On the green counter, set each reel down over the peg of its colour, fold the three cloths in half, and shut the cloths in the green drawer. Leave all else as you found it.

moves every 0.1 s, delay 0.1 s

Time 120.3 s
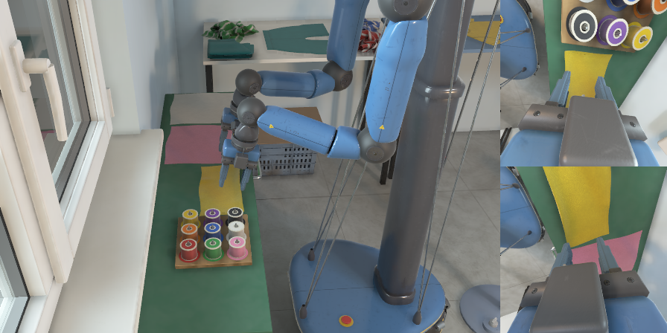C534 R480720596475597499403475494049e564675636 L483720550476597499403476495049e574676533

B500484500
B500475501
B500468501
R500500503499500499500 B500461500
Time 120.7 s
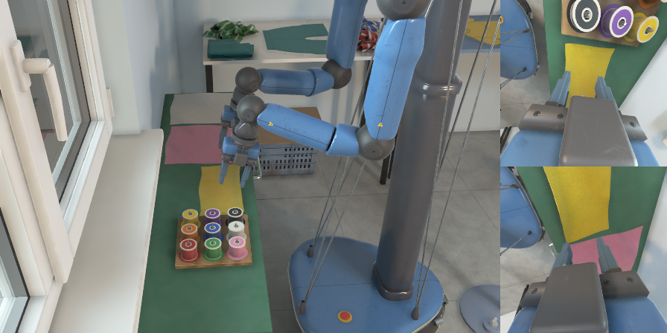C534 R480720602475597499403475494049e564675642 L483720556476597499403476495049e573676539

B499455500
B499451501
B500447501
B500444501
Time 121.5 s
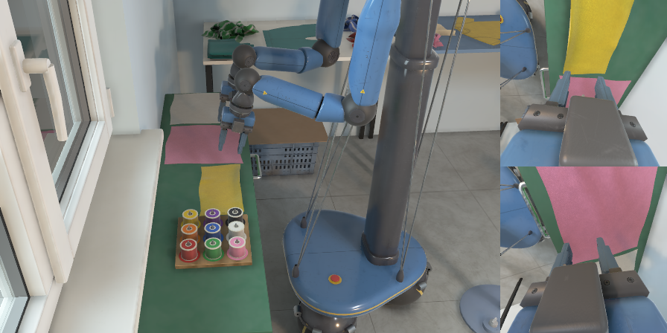C534 R477720650476597498403476494049e560675693 L480720604476597498403476495049e570676590

B499446501
B500450501
B500456501
B500462501
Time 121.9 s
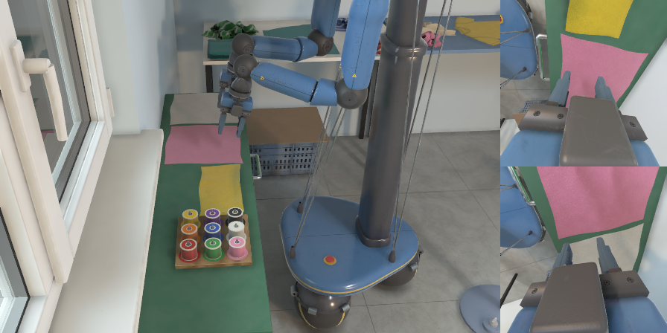C534 R476720674476597498403476494049e558675715 L479720628476597498403476494049e569676612

B500468501
B500475500
B499483500
B499491500
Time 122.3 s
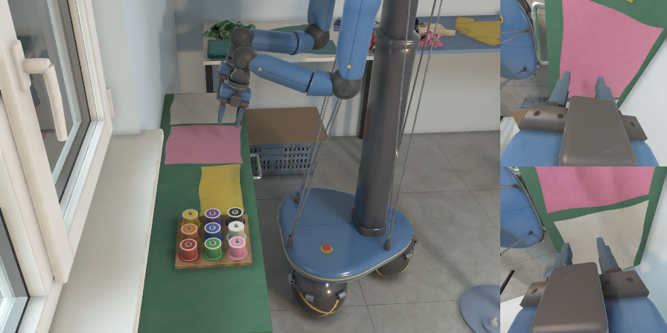C534 R475720687476597498403476494049e558675727 L478720641476597498403476494049e569676624

hold
hold
hold
hold
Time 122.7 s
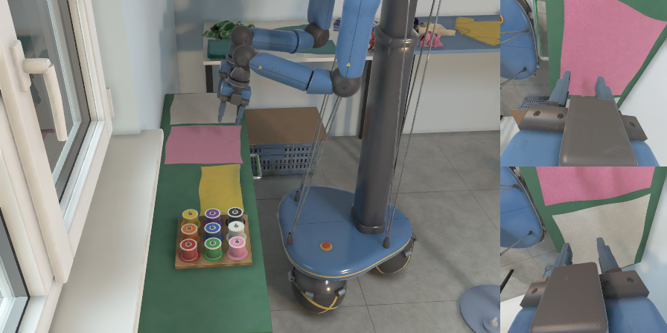C534 R475720688476597498403476494049e558675728 L478720642476597498403476494049e569676625

hold
hold
R498501497500500499500 L498501497500500499500
R495503492500500498500 L494503492500500498500
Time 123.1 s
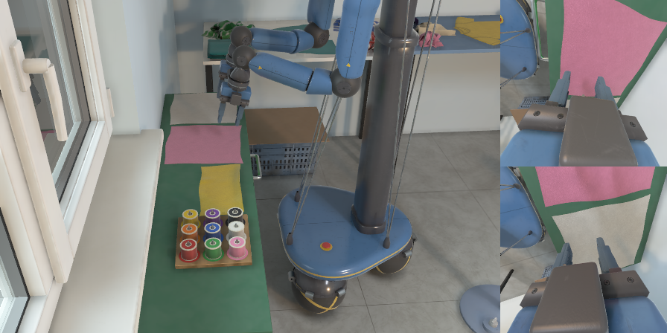C534 R475720688476597498403476494049e558675727 L478720642476597498403476494049e569676625

R490506486500501496500 L489506486500501496500
R487508481500501494500 L485508481500501494500
R484510477501501493500 L481510477501501493500
R482511476501502492500 L479510476501501493500
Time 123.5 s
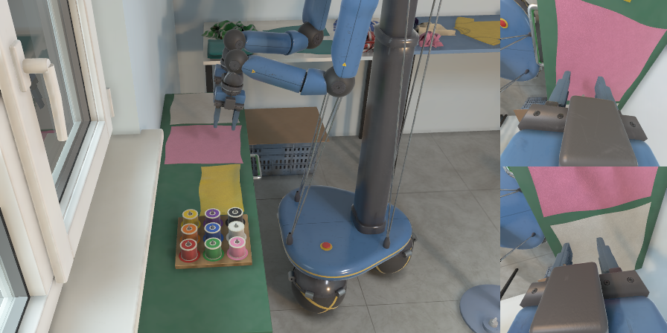C534 R471723682482598499402482494049e550674723 L474723636482598499402482495049e562675625

R482511475500501492500 L480510475500501492500
R482511474500501493500 L480511474500501492500
R483512476500501493500 L481512476500501493500
R485513478500501493500 L483513478500501494500
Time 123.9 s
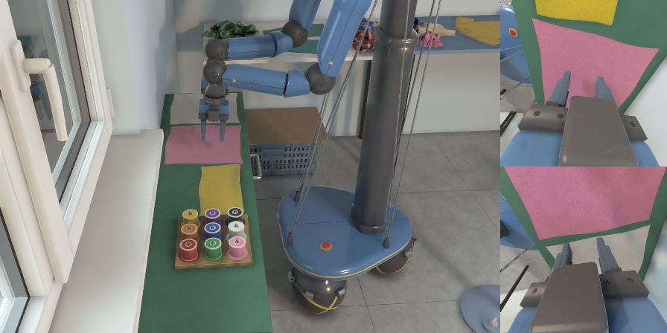C534 R462729669495600500400495497049e531667710 L463728623495600500400495496049e544671623

R489515485 L487515484500501497500
R493515491 L492515491
R497512495 L496512495
R499507498 L498507497499500500500
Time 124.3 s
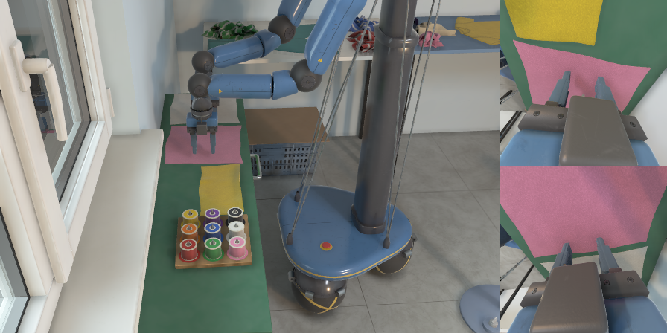C534 R457735663500600500400500497049e524662705 L458735617500600500400500498049e538669622

R500503499 L500503499
hold
hold
hold
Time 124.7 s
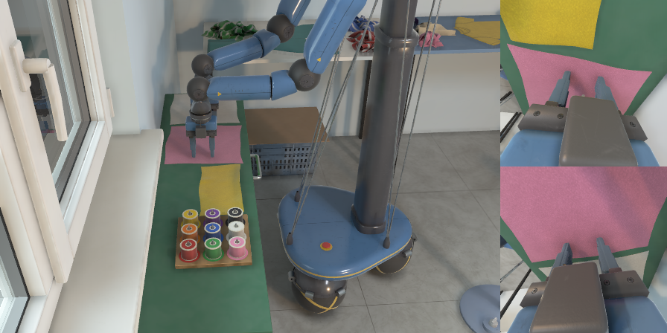C534 R457737663500600500400500497049e523662705 L458737617500600500400500498049e537669622

hold
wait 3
R500501500 L500501499
R500503500 L500503499
R500504500 L500503500
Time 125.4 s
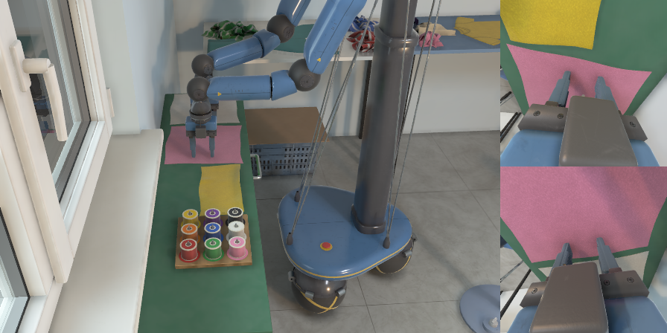C534 R457737663500600500400500497049e523662705 L458737616500600500400500498049e537669622

R500503500 L500503500
L500502500
R500501500 L500502500
L500502500
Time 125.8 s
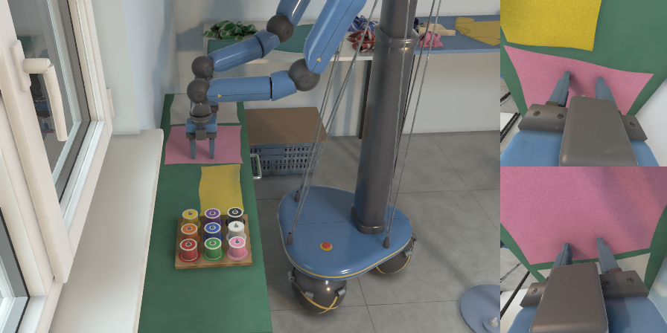C534 R457738663500600500400500497049e523661705 L458738616500600500400500498049e537669622

R501501500 L500502500
L500503500
hold
R500502500
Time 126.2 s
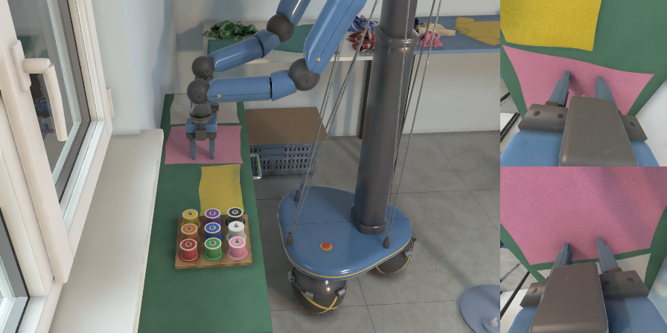C534 R457738663500600500400500497049e523661705 L458739616500600499400500498049e537668622

hold
hold
hold
R500502500500501500495 L501503500500500500495
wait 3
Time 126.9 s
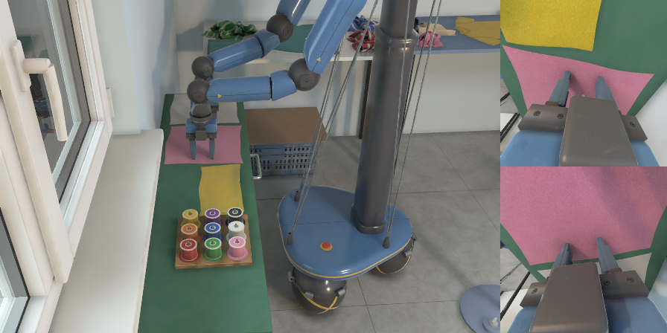C534 R457738663500600500400500498045e523661705 L458739616500600499400500498049e537668622

hold
L500504500
R499502500500500500496 L500504500500500500495
L500503500
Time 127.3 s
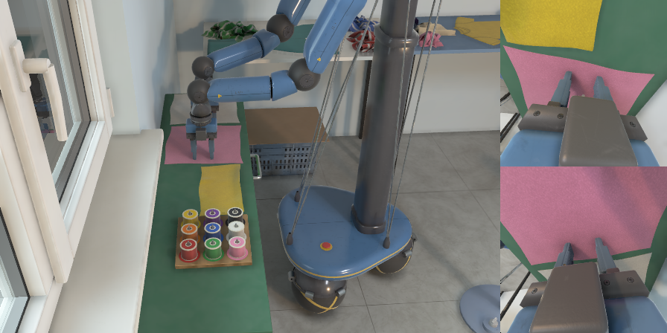C534 R457738663500600500400500498044e523661705 L458739616500600499400500498044e537668622

hold
hold
R499502500500500500494 L500504500500500500495
hold
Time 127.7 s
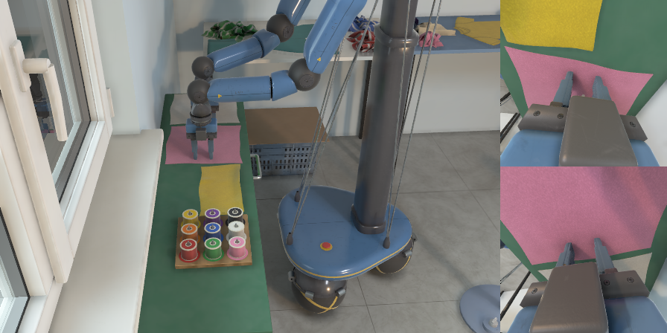C534 R457738663500600500400500498035e523661704 L458739616500600499400500498036e537668622

hold
L499503500
R499502500500500500496 L499503500501500500495
hold
L500503500500500500500
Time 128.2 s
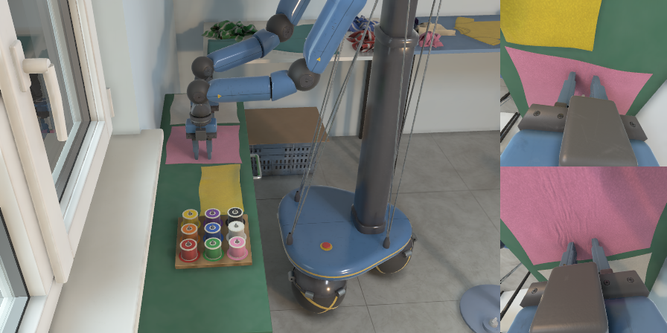C534 R457738663500600500400500498031e523661704 L458739617500600500400500498031e536668622

hold
R500503500500500500495 L500504500500500500495
R500502500
hold
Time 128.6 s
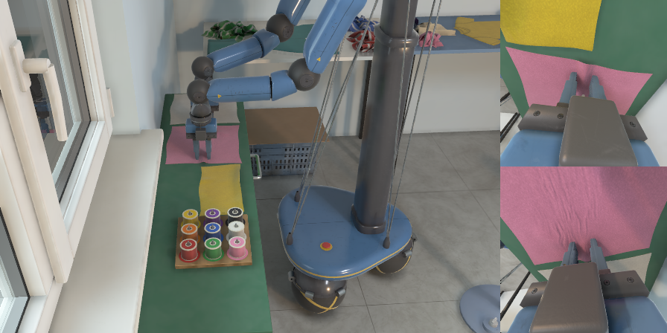C534 R457738663500600500400500498026e522661704 L458739617500600500400500498027e536668622

hold
R499503500500500500495 L500503500500500500495
hold
R500502500
L500504500
R500502500500500500496 L500504500500500500495
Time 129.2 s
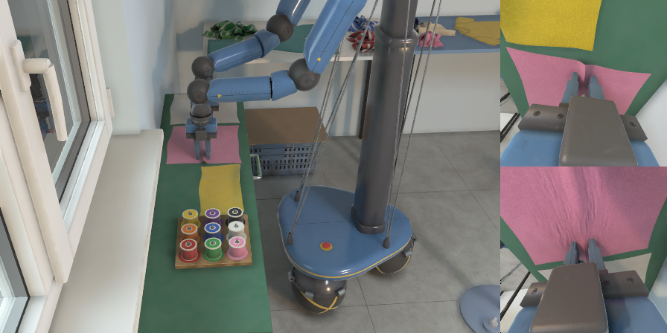C534 R457738663500600500400500498022e523661704 L458739617500600500400500498022e537668622

hold
hold
hold
R499503500500500500494 L500503500500500500494
hold
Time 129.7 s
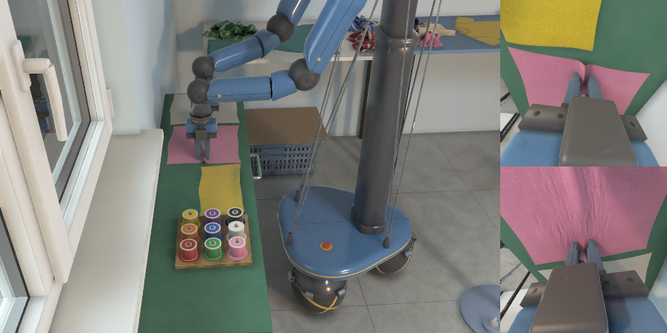C534 R457738663500600500400500498013e523661704 L458739617500600500400500498013e537668622

L500504500
R499502501
R499502501500500500496 L500504500500500500497
L500504500500500500505
L500504500500500500490
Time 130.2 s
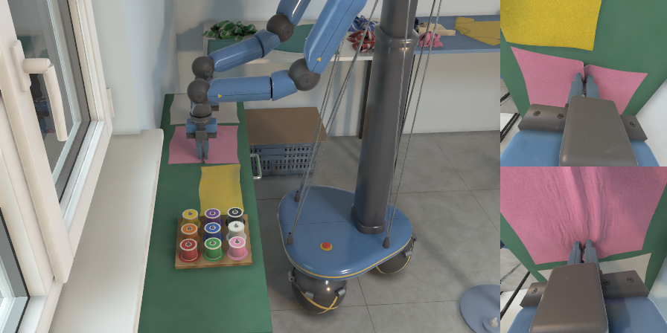C534 R457738663500600500400500497010e523661704 L458739617500600500400500498010e537668622

R500503501
R500503501500500500497 L501503499500500500506
L501504499
R500503501
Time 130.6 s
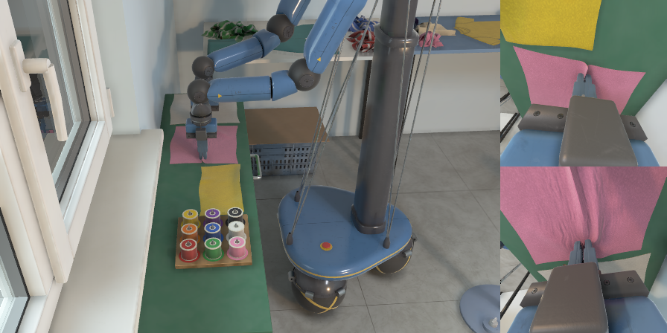C534 R457738663499600500400499497008e523661705 L458739617499600500400499498002e537669622

R500502501
L501504500500500499495
hold
hold
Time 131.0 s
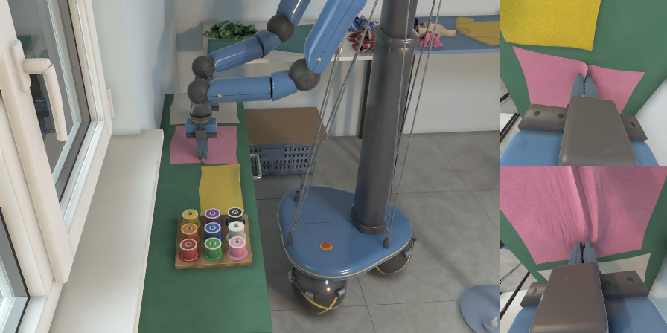C534 R457738662499600499400499497007e523661705 L458739617500600500400500498005e537668622

hold
hold
R500502501
hold
R500502502
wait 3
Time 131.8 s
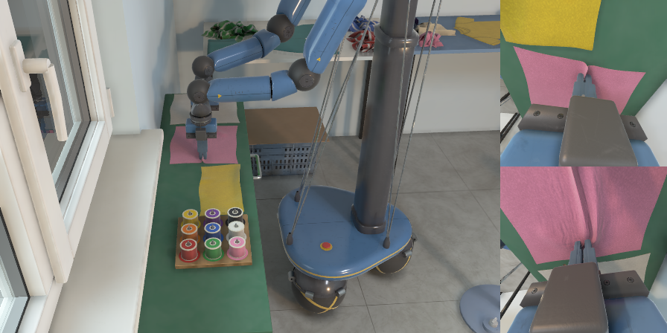C534 R457738662499600499400499497007e523661705 L458739617500600500400500498002e537668622

hold
R500503502
hold
hold
hold
R500502502
hold
R500503502
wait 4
R500502502
hold
R500503502
R500503501501500499495
hold
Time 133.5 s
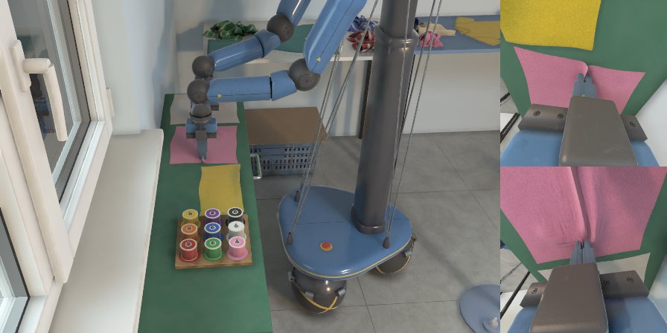C534 R457738663499600499400499497004e523661705 L458739617500600500400500498002e537668622

hold
hold
hold
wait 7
R500500501500500500500 L501501499
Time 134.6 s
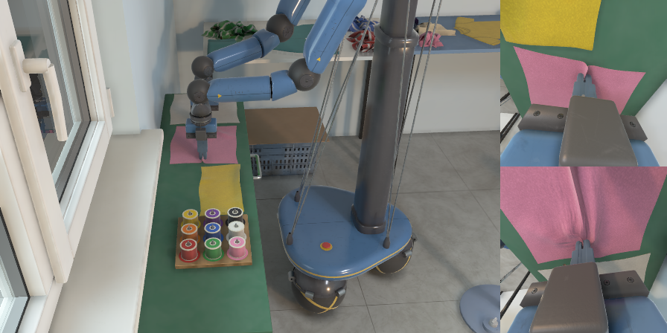C534 R457738662500600500400500497002e523661704 L458739617500600500400500498002e537668622

R500496501500500501500 L501497499500499501500
R499490501 L501491500
R499485501500499502500 L501485500500499502500
R499482501500499503500 L501482500500499502500
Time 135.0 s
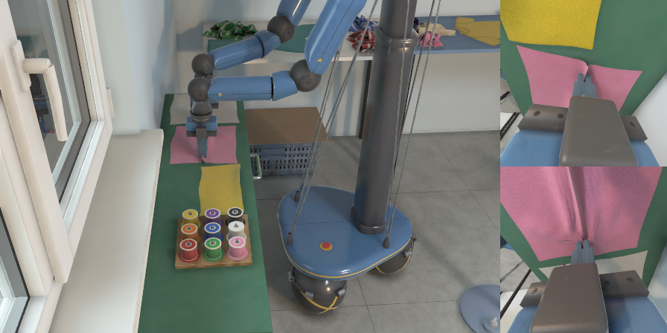C534 R457735663499600500400499497002e524662705 L458736617499600500400499497002e538669622

R499480500501499502500 L501480500500499502500
R498480500501499502500 L501479500500499502500
R497480500500499503500 L501480499500498502500
R498480500500499503500 L500480499500499503500
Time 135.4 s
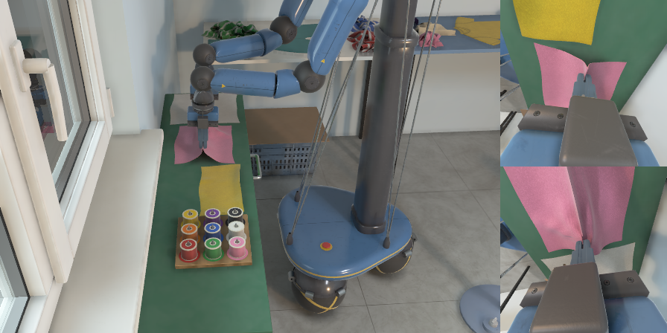C534 R456725663494600500400494495002e527664707 L458726617494600500400495495002e541670622

R498480501500499504500 L499480500500499504500
R497480501500500504500 L498480500500499504500
R497480500500500504500 L497479500499500504500
R497479500500500505500 L497479499499500504500
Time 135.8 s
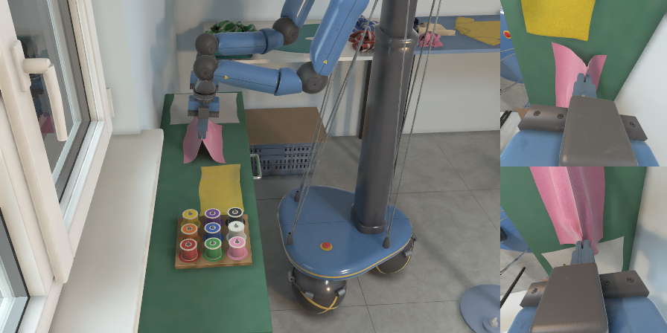C534 R455716663488599499401488495002e528665707 L458717617488599500401488494002e543671622

R497480500500500505500 L497480499500500505500
R497481500500500505500 L497481500500500505500
R497483501500500505500 L498483500499500505500
R499493501500500505500 L499491500499500505500
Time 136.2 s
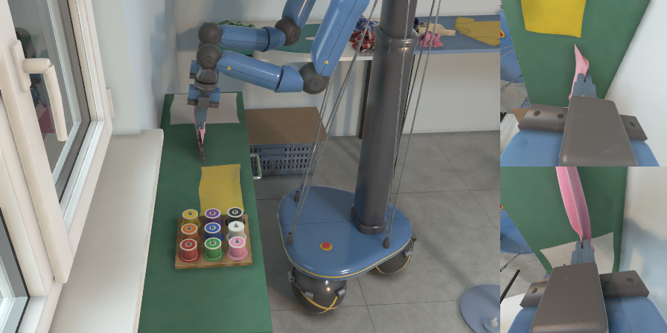C534 R453708663480598499402480495002e530666708 L456708617481598499402481494002e544671622

R500504500500500506500 L500502500500500506500
R503511500500500507500 L503511500500500507500
R507514500500500507500 L507515500499500507500
R511515501500500507500 L510515500499500507500
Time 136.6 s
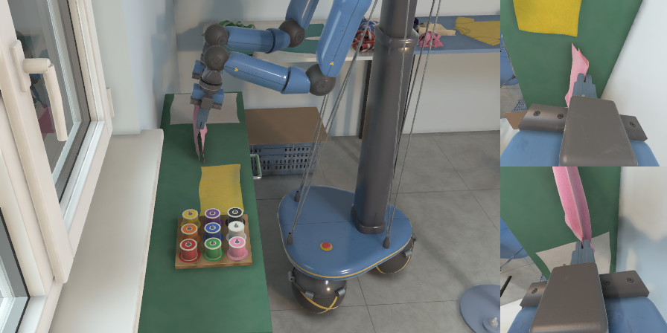C534 R454711663473596498404473495002e533667709 L457711617473596499404473494002e549673622

R513514501500500507500 L512514500500500507500
R513514502500500507500 L513513501500500507500
R513513501499500506500 L514513501499500507500
R514513501499500506500 L514513500499500507500
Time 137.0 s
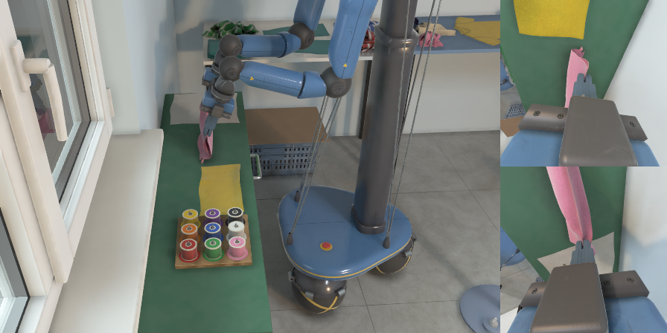C534 R460717663463593498407463495002e542671714 L462717617463593498407463495002e561675623

R513513501500500507500 L514513500500500507500
R513513501500500507500 L513513500500500507500
R514513501500500507500 L513513501499500507500
R514513501500500507500 L514513501499500506500
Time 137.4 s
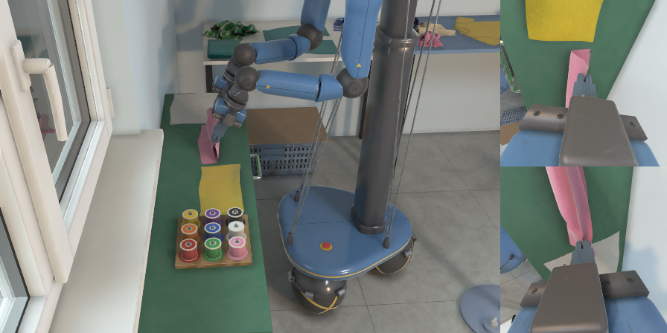C534 R466724663452588497412452495002e552674720 L469724617452588498412452495002e577676624

R514512501500500506500 L515512501500500506500
R515512502499500505500 L515512500500500506500
R515512501499500505500 L515512500499500505500
R515512501500500505500 L515512501499500505500
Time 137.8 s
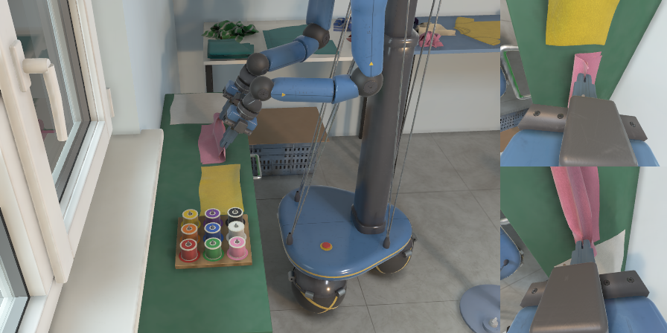C534 R473729664445583496417445495002e559675725 L476729618445584497417445495002e587675625

R514511502500500505500 L514511501500499505500
R512509501500500505500 L512509500500499504500
R510508501500500503500 L510507500500500504500
R506506501500500502500 L507505500
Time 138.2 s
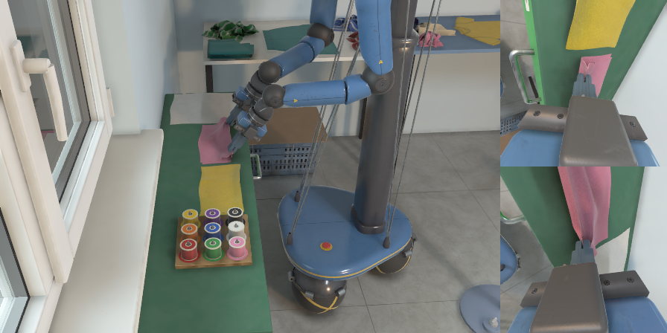C534 R478734664440580496420440495002e562676729 L481734618440580497421440495002e595673625

R503503501 L504504500
R502501500 L501502500499500501500
hold
hold
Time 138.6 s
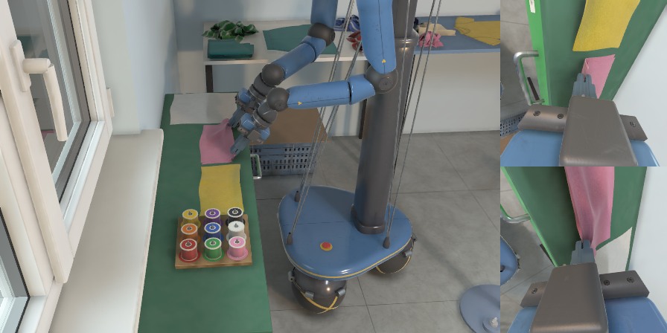C534 R479734664439579496421439495002e563676729 L482735618439579497421438495002e596673625

hold
R500500500500501501514 L500499499500500500514
hold
R500499500500500500500
hold
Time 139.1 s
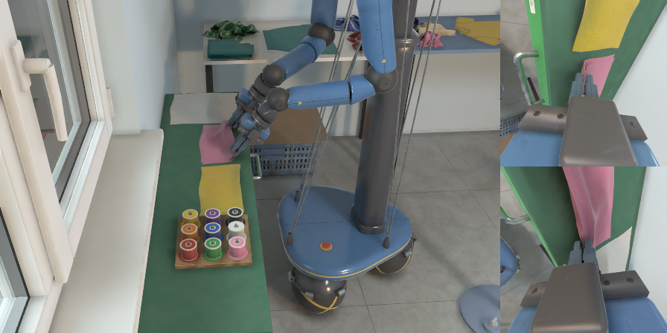C534 R479735664438579497421438496015e563676729 L482735618439579497421439495014e596673626

hold
R500500500
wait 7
R504496500 L504497501
R508492500500500500504 L508493501500500500504
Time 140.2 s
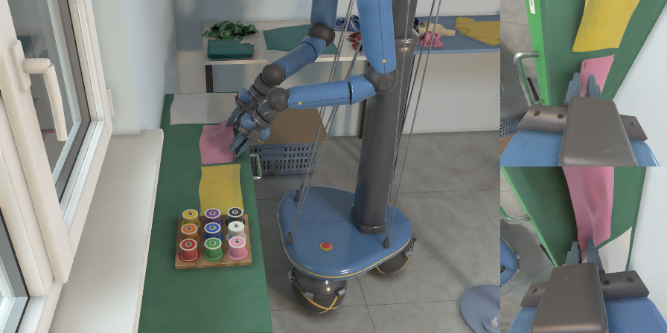C534 R480734664439579497421439496016e563676729 L482735618439579497421438495016e596673625

R512487503500500498500 L512487503500500498500
R513483506501500495511 L513482506501500495511
R507483513501500492500 L507482513501500492500
R498485520500500490507 L499485520500500490505
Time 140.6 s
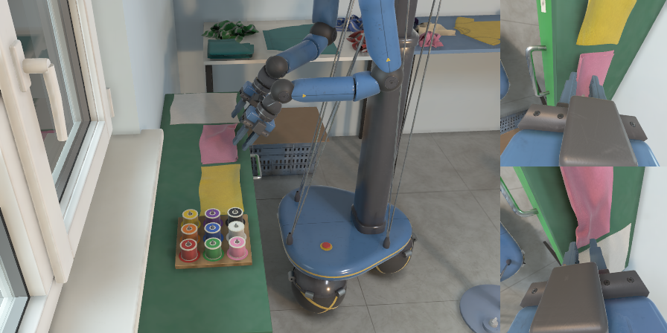C534 R484728666443582497418443495027e565676732 L487728620443582497418443495027e600671625

R491490527500500490500 L491490526500500490500
R487495531501500490505 L486494531501500490504
R485497532501500490500 L484497533501500490500
R485496532501500491505 L485497533501500490505
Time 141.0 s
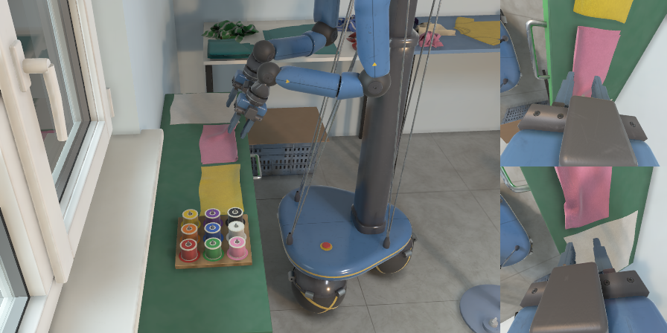C534 R480724678456590497410456495036e566676733 L483724632456590497411456495036e590674621

R485496532501500491500 L485496532501500491500
R485497532501500491503 L485496532501500491504
R484499532501501491500 L485498532501500491500
R484501531501501491500 L484501531501500491500
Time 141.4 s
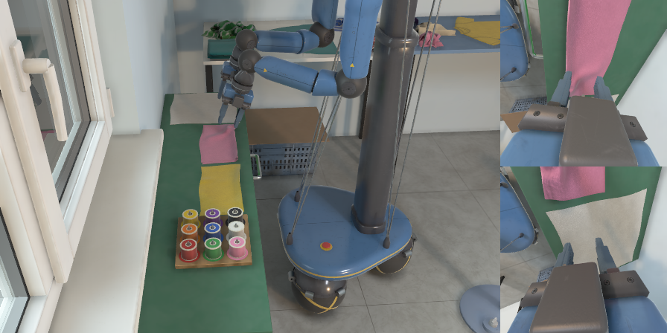C534 R474723693469595498405469494044e563676731 L476723647469595498405469494045e573676624

R483504530501500492500 L482504530501501491500
R482507529501500492503 L481506529501501491500
R481508529501500491500 L482508529501500491500
R481507530501500491500 L482508529501500491504
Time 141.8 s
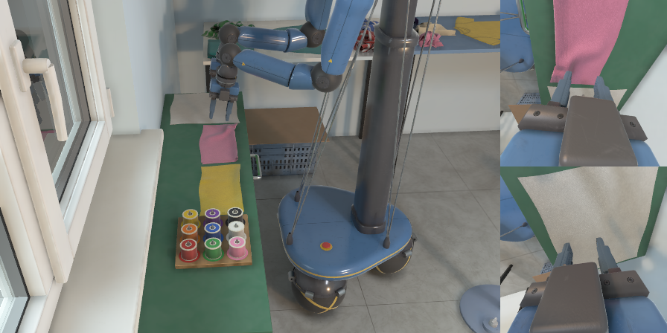C534 R466725706483598499402483494047e554675728 L468725660482598499402482494045e555674630

R482507529501500492500 L481507529501500492500
R482508529501500492503 L481507529500500492505
R483510528501500492500 L482510528500500492500
R484512526501500494500 L484512526501500494500
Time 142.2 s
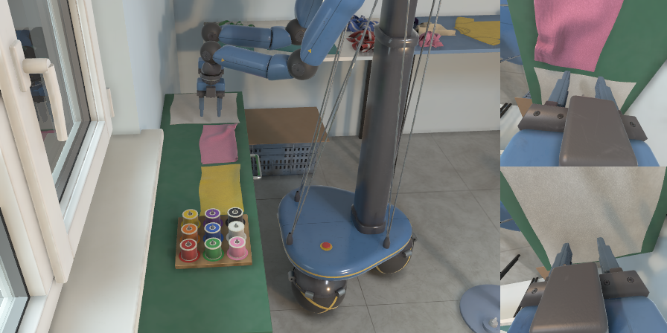C534 R457729719496600500400496494050e541673728 L460729673496600499400496494050e537667639

R488514520 L489514520501500497500
R492514515 L493514514
R496510509500500500500 L497510509
R498506505 L498506506
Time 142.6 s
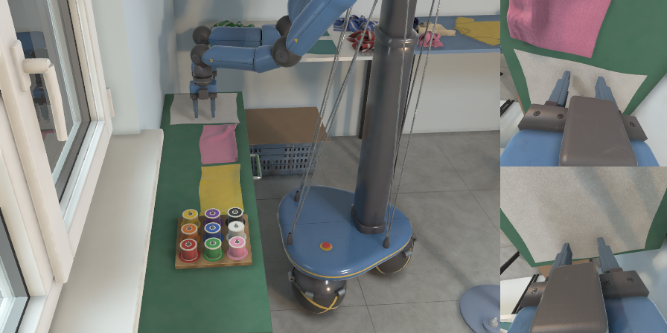C534 R453735727500600500400500494050e533670730 L455735681500600500400500494050e526660646

R499503502
hold
hold
R500499500
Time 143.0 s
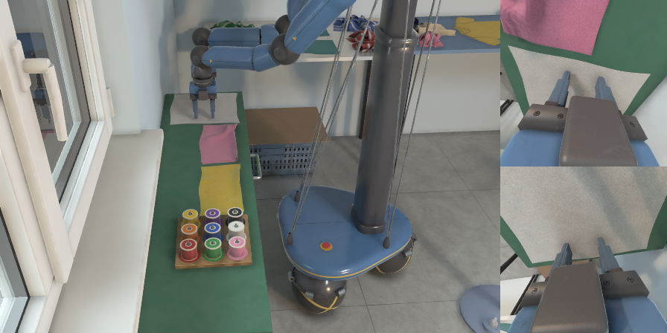C534 R452736728500600500400500494050e532670730 L455737682500600500400500494050e524658648

L500501500
R500502500 L500503500
R500505500 L500506500
R500506500 L500508500
R500504500 L500507500
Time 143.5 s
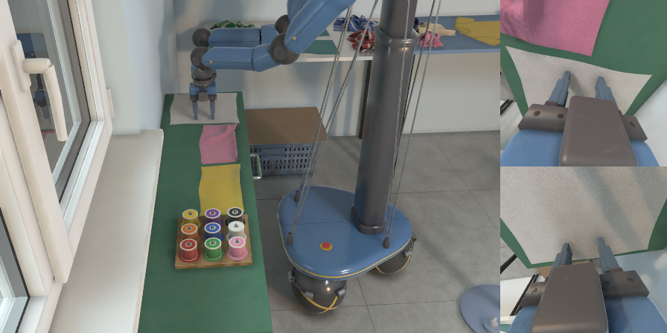C534 R452738728500600500400500494050e531670730 L455739682500600500400500494050e523658648

L501507500
R499501500
R499503500 L501505499
R499503500
